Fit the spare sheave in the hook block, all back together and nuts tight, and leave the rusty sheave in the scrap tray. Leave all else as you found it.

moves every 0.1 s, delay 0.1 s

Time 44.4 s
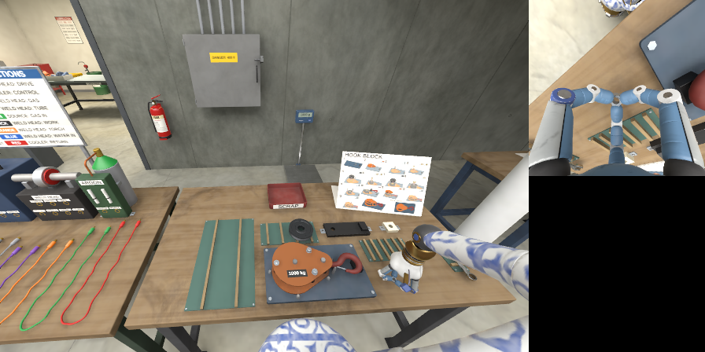C537 R617678335500600500459500591012t500486632i511508632m487507632e607566270

R500522500501510499500e505509509
R499514500500504499500
R499506500i493499497m511494492
hold
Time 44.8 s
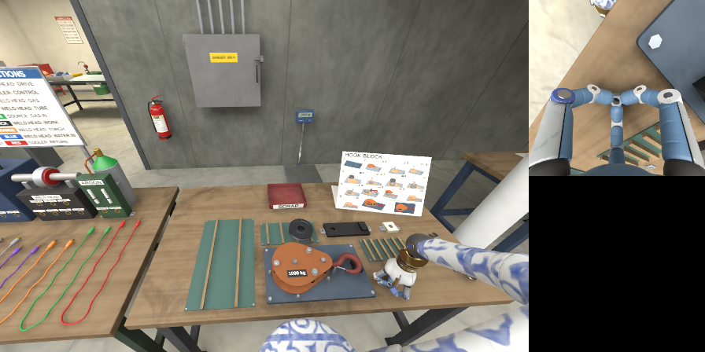C537 R617687335500600500471500596012t500486631i511508632m487508632e609570274

R500502501
hold
Rt500503499i495498497m508495494
R499501500t500501500i498499499m503498498
R499500500t500499500i501500500m499500500
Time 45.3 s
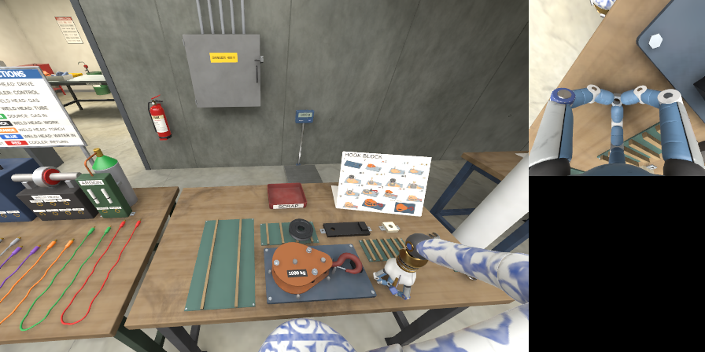C537 R617687336500600500472500596012t500487630i511509632m487508632e609570275

Rt500498500i501501500m499501500
R500500501t500498500i502501500m498501500
Rt500497500i502502500m498501500
R500499500t500495501i505503500m496502500
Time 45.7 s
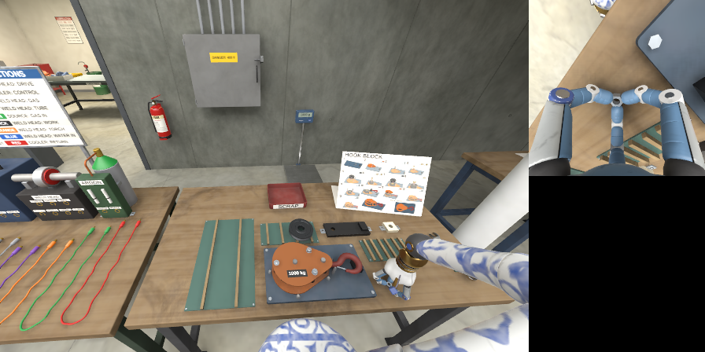C537 R617687336500600500471500596015t500485630i512509632m486509633e609570275

Ri505502500
Rt500497502
R500499500t500498501i503499500
R500493500500502500500
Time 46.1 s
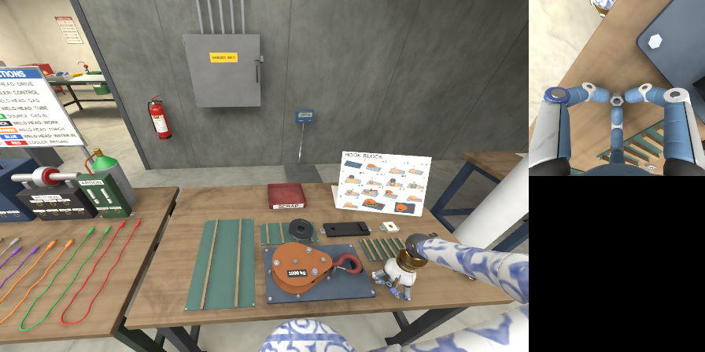C537 R617687336500600500471500596025t500480632i517512632m482511633e609570275

R500486500500504500500
R499475500500507500500
R499466500500510501500
R498459500500514501500e483478489
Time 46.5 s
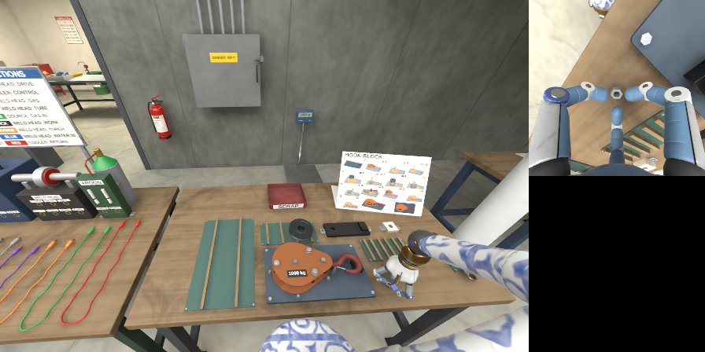C537 R617681336500600500477500597026t500479632i518510632m482511633e606566273

R494458500500519500500e480476491
R482464500500529500500e473472497
R470470501500540501500e466470504
R459483502500547501500e464472510
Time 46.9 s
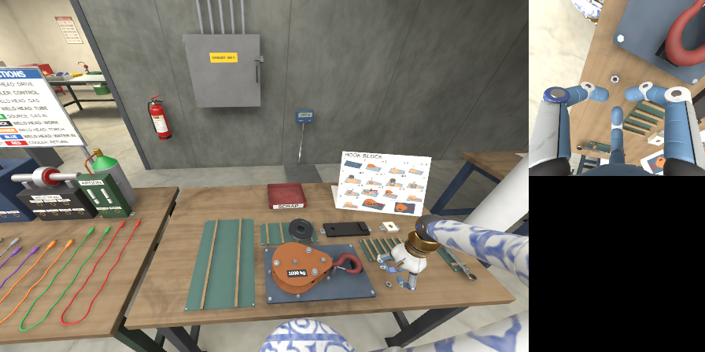C537 R613664336501600501508499600026t500479632i519510632m482511633e597555270

R452494502500551501500
R450500502500553502500
R451500502500553502500
R450500502500552501500e465486514
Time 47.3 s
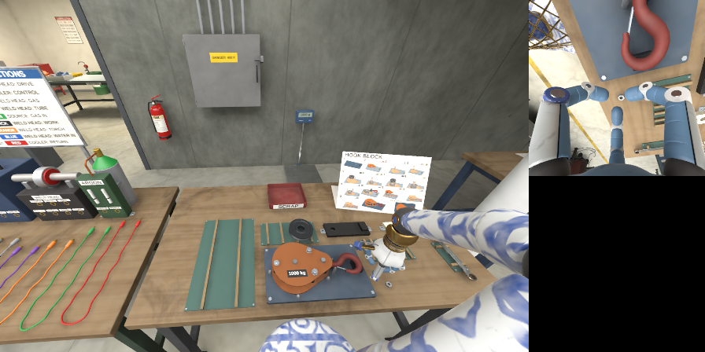C537 R595659337501600501573499568026t500479632i519510632m482511633e580544275

R449501502500552501500e467489511
R450501502500553501500e468491510
R451500502500553501500e469492508
R452500502500551501500e473494506
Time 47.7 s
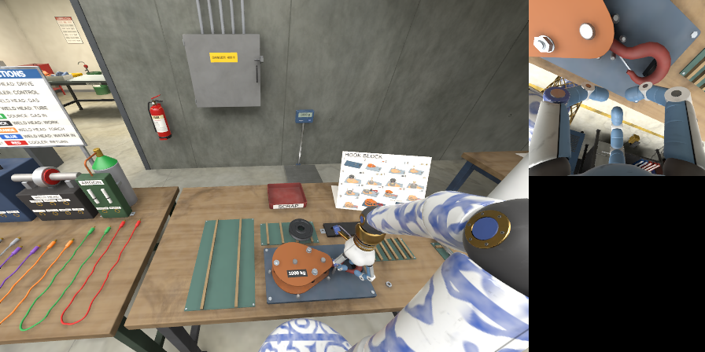C537 R573659337501600500600499497026t500479632i519510632m482511633e565538281

R454500502500549501500e477496505
R460500502501542501500e482497504
R468500501501534501500
R479500501500524501500
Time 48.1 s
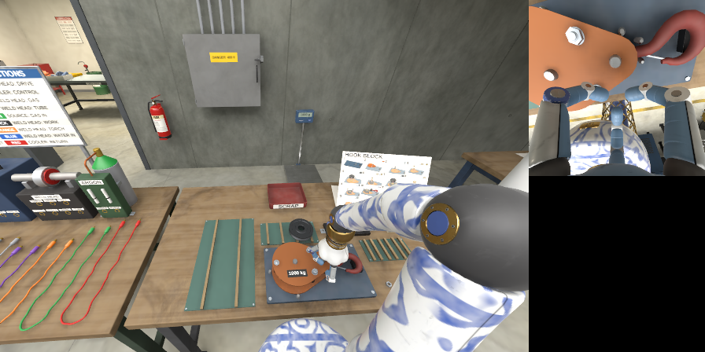C537 R554659338501600500574499433026t500479632i519510632m482511633e554536283

R487500501500514501500
R494500500500507501500
hold
R500500500
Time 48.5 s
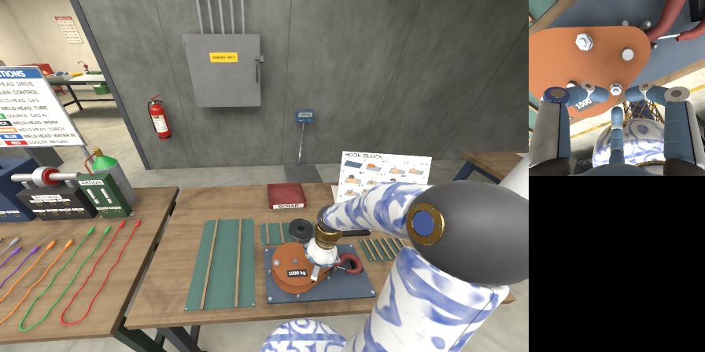C537 R547659339501600500555500416026t500479632i519510632m482511633e551536284

hold
R500501500
R500505500
R499510499
